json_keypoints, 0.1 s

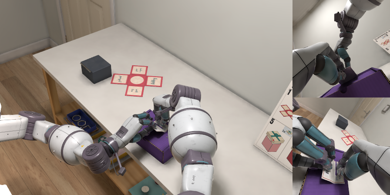R 814 -1 90, 2 5 -100, 25 97 5, 0, tips 21 52 152, 31 65 154, 6 62 154. L 749 -10 112, 89 7 -45, -45 -7 -89, 0, tips 21 -47 152, 29 -63 154, 6 -64 154. Base. Camera 156 -718 1034, 48 60 -64, 78 -63 0
{"right": {"points": [812.7, -6.8, 209.7, 811.9, -10.8, 89.3, 817.0, 8.5, 90.3], "thumb": [20.7, 52.1, 151.9], "index": [30.8, 64.6, 154.5], "middle": [5.9, 62.1, 153.6]}, "left": {"points": [642.6, -18.8, 165.7, 744.9, -10.6, 102.6, 753.8, -9.3, 120.5], "thumb": [21.5, -46.6, 152.3], "index": [29.3, -63.4, 153.8], "middle": [5.9, -63.8, 154.3]}, "base": [0.0, 0.0, 0.000]}

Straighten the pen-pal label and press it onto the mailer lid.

{"right": {"points": [814.1, -6.7, 193.2, 813.0, -10.4, 72.8, 818.0, 8.9, 73.9], "thumb": [21.8, 60.0, 149.1], "index": [30.4, 58.6, 152.4], "middle": [6.1, 60.6, 152.7]}, "left": {"points": [645.4, -18.5, 167.8, 747.6, -10.3, 104.6, 756.6, -8.9, 122.5], "thumb": [21.1, -46.4, 152.1], "index": [29.2, -64.3, 153.7], "middle": [6.0, -64.7, 154.3]}, "base": [-0.1, 0.1, 0.000]}
